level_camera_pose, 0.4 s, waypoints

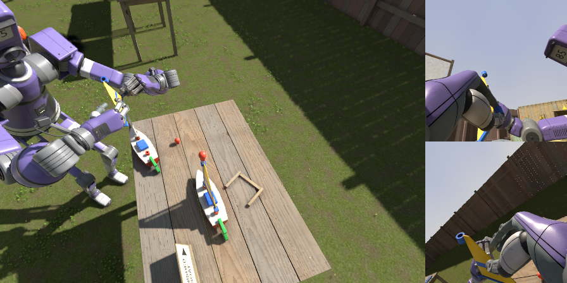R -319 434 488, -22 23 95, 97 -6 24, 24, tips 15 28 124, 24 67 125, 6 67 125, -10 40 66. L -338 493 612, -77 25 -59, -9 87 49, 0, tips 17 -36 124, 16 -58 125, 6 -45 63, -11 -43 55. Base. Camera 812, -1 79 62, 100 1 0
R420609372478523595597494524024t500500500i500500500m500500500r500500500 L416623403423525441491587549000t500500500i500500500m500500500r500500500 B500500500

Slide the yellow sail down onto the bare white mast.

Rt500501500i500499500m500500499r500501499 L416623402424525441491587549000t500492497i501507498 B500501500
